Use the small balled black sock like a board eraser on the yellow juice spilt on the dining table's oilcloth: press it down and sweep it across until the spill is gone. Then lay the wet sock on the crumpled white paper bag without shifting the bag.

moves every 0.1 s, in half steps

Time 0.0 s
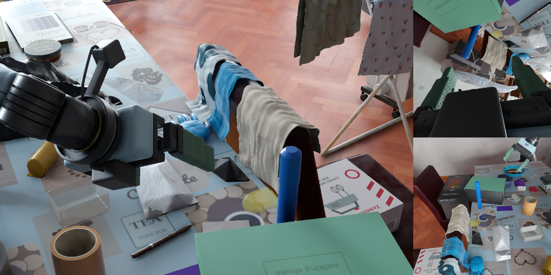C534 R488617403551569551414542529094

hold
R500504508498496499500
R503512518493490496496
R505524538485478490500
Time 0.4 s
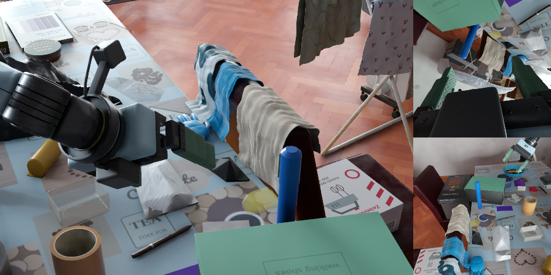C534 R488618405550570551414545523094

R508534556475468487493
R511544574470458482500
R512550582465452479497
R511554586463450480500
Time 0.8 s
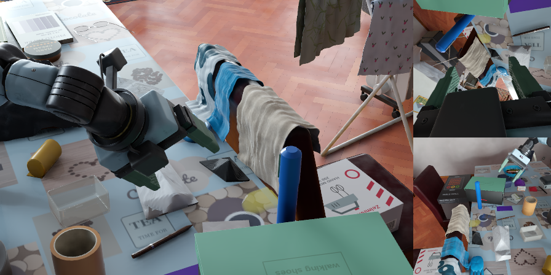C534 R490626419545574550418556490084

R512556588463448480496
R514556588464448477500
R515554587464448477497
R516554589462448478500
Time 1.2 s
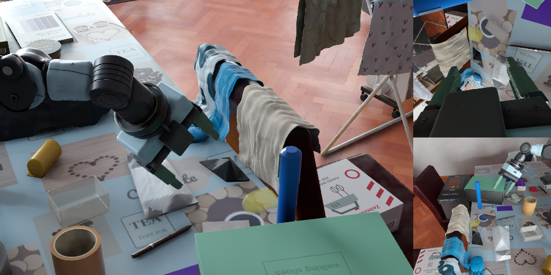C534 R493638437539581544439559447077

R515554587462448478497
R515554587462450478500
R515554587462450478497
R516554589463448480500
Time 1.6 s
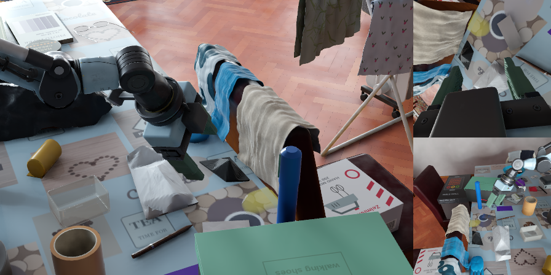C534 R497651458538586534479544413071

R517554587463448480496
R517552587465448479500
R517552585465448479500
R516548581465452479500
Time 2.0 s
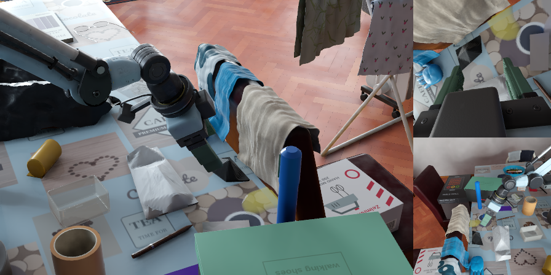C534 R500662476540588525519519404067

R513544573470458482497
R511534557477468486500
R507522538485478490500
R504512522490486495500
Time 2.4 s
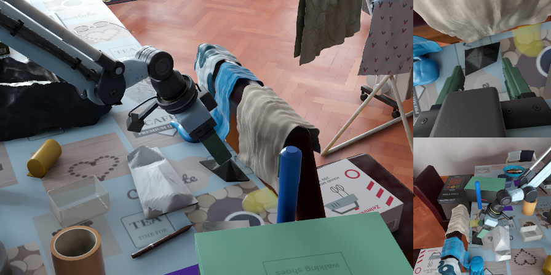C534 R502668486544588520539502408064

hold
hold
hold
hold
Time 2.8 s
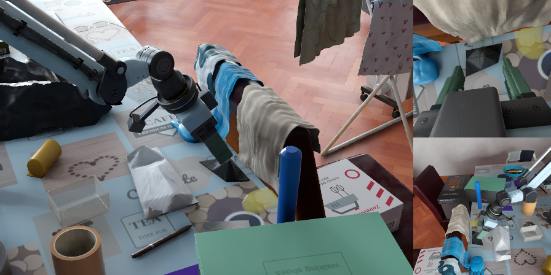C534 R502669487544588520541500409064

R509510503
R519520509500502500500
R529528514
R531532514500504500500
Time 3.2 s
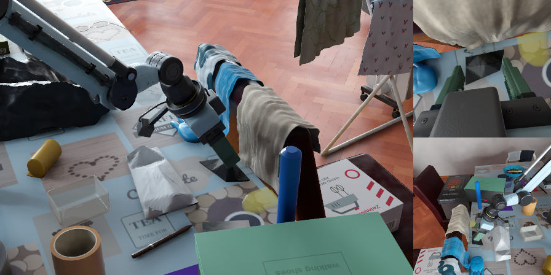C534 R507673489544588519540500409064

R524534512
R514532506
R507528502
R502522501
